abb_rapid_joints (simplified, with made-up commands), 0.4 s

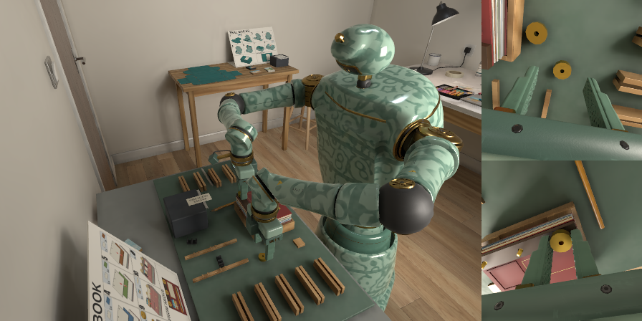R joints 98 22 -82 101 124 -119 -53, 501 -56 96, 0 0 -100, -15 -99 0, 24. L joints 115 32 -111 101 121 -86 91, 528 139 58, 0 -1 -100, 1 100 -1, 55. Torso joints 193. Base. Camera 799 626 699, -33 -77 -54, -91 41 -2
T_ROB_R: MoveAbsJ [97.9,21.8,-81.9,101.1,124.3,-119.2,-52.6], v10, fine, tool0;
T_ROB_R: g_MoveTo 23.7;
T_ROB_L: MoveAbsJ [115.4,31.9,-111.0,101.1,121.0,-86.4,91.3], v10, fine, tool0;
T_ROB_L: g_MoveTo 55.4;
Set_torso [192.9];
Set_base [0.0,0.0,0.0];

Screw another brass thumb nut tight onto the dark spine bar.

T_ROB_R: MoveAbsJ [105.3,22.4,-91.0,101.1,124.1,-108.1,-2.5], v100, fine, tool0;
T_ROB_R: g_MoveTo 0.3;
T_ROB_L: MoveAbsJ [115.3,31.8,-111.0,101.0,120.9,-86.4,91.3], v10, fine, tool0;
